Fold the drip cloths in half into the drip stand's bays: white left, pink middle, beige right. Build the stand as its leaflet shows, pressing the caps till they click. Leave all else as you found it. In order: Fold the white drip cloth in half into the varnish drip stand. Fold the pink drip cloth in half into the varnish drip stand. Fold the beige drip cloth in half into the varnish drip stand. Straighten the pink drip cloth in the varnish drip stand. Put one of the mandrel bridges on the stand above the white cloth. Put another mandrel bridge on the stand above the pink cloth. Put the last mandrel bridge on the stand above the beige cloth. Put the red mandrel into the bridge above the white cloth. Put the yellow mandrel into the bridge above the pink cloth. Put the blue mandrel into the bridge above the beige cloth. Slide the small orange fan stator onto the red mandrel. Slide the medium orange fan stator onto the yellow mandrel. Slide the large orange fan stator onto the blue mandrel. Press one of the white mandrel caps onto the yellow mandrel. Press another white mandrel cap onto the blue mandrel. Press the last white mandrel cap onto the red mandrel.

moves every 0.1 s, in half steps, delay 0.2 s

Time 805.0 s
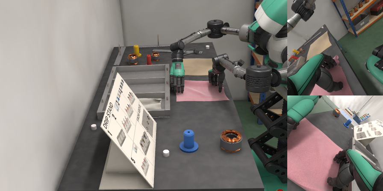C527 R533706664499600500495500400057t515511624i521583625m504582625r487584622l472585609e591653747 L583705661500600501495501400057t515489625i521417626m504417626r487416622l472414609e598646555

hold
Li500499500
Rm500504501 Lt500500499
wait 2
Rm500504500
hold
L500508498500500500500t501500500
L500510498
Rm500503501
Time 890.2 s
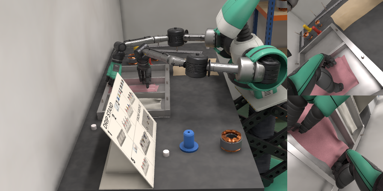C527 R442705682470589534496535406000t521544580i517547624m506543574r490540566l478539560e531653720 L489700669499597478494478403066t515493625i521413625m504413625r487412622l473411609e545647599

L500500500
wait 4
L498498500
Rr499501501
hold
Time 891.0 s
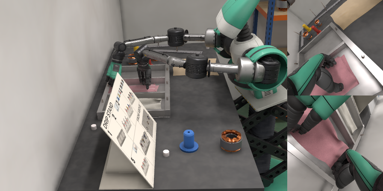C527 R442705682470589534496535406000t521544580i517547624m506543574r490540566l478539560e531653720 L489701669498597478494478403066t515493625i521413625m504413625r487412622l473411609e545647599

hold
hold
R502506501502498500500
R502506501503498503500
R503506503501498506500
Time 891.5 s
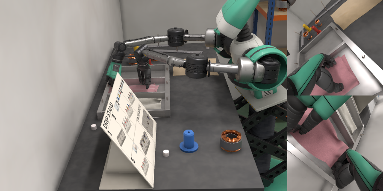C527 R442705682469589534496535406000t521544580i517547624m506543574r490541566l478539560e532653720 L489701669498597478494478403066t515493625i521413625m504413625r487412622l473411609e545647599

R505506503501496506500r501500500 L500500500
R505506503501496506500
R503506503501498506500
R503506503501498506500
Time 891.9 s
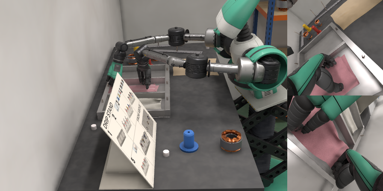C527 R442705682465587534496534406000t521544580i517547624m506543574r490541566l478539560e533653723 L489701669498597478494478403066t515493625i521413625m504413625r487412622l473411609e545647599

R503504503501496506500
R503506503r499499500
R503506503500498502500
Ri500502501
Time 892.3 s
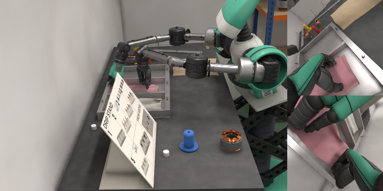C527 R443705683460586533496534406000t521544580i517547624m506543574r490540566l478539560e534654727 L489701669498597478494478403066t515493625i521413625m504413625r487412622l473411609e545647599

hold
R499506502
Ri499503501
Rr500501500
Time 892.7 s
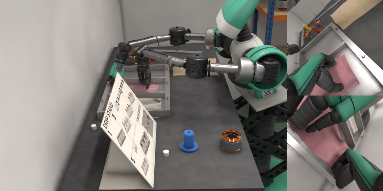C527 R443705683459585533496534406000t521544580i518546624m506543574r490540566l478539560e534654727 L489701669498597478494478403066t515493625i521413625m504413625r487412622l473411609e545647599

hold
Ri499504501
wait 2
R499506502r501500500 L500504498
Ri499505502 L499506496
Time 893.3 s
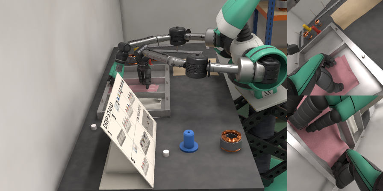C527 R443705683459585533496534406000t521544580i517546624m506543574r490540566l478539560e534654727 L489701669498597478494478403066t515493625i521413625m504413625r487412622l473411609e545647599

L499508496
hold
L498502499
Ri499503501
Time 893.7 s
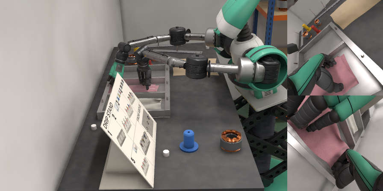C527 R443705683459585533496534406000t521544580i517547624m506543574r491540566l478539560e534654727 L489702669498597478494478403066t515493625i521413625m504413625r487412622l473411609e545647598

hold
Ri499504501r499500500
hold
L500502500
Ri499505502
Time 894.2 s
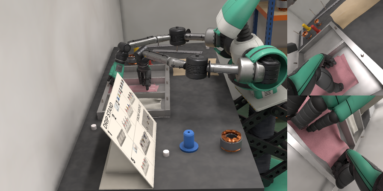C527 R443705683459585533496534406000t521544580i517547624m506543574r490540566l478539560e534654727 L489702668498597478494478403066t515493625i521413625m504413625r487412622l473411609e545647598

Ri499504502 L500504500
hold
Ri499504501 L498504500
Ri499503501
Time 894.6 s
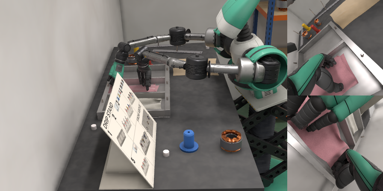C527 R443705683459585533496534406000t521544580i517547624m506543574r490540566l478539560e534654727 L489702668498597478494478403066t515493625i521413625m504413625r487412622l473411609e544648598

hold
Ri499504501 L500502498
hold
Ri499506501 L502502500
Ri499508502r501499500 L506502500
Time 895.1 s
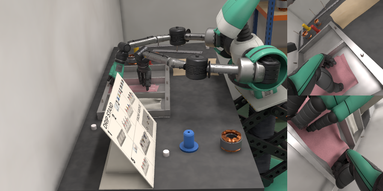C527 R443705683459585533496534406000t521544580i517547624m506543574r490540566l478539560e534654727 L489702668498598478494478403066t515493625i521413625m504413625r487412622l473411609e544648598

Ri498510503 L506502500
Ri499504502 L508502500
Ri499503501 L510502499
Ri500501500r499501500 L508502498
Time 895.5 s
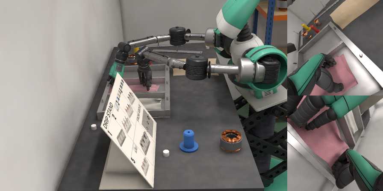C527 R443705683459585533496534406000t521544580i517549624m506543574r491539566l478539560e534654727 L490702668498598478494478403065t515493625i521413625m504413625r487412622l473411609e544648596

Ri499504501 L508502498
Ri500501500 L510502499i500499501
Ri499504502 L510502499
Ri500498500 L508502500i501499500
